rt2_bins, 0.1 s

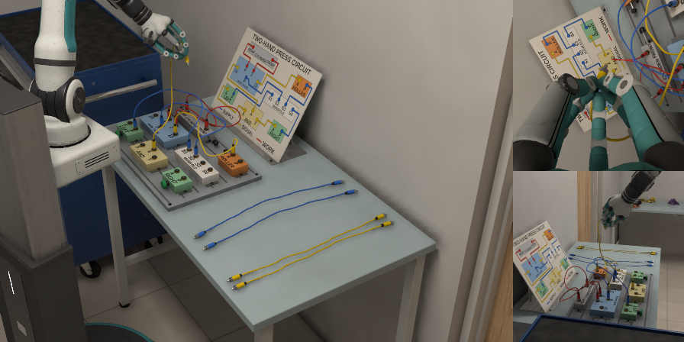R 576 138 355, 49 -47 -73, 33 88 -35, 8, tips 0 -12 148, 11 -4 147, 7 10 148, -6 9 147, -11 -4 147. Base. Camera -770 -1561 1346, 58 59 -55, 71 -70 0

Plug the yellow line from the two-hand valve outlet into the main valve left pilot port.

0 129 148 117 139 121 116 255 128 128 128 128 128 128 128 128 128 128 127 127 128 128 128 128 128 128
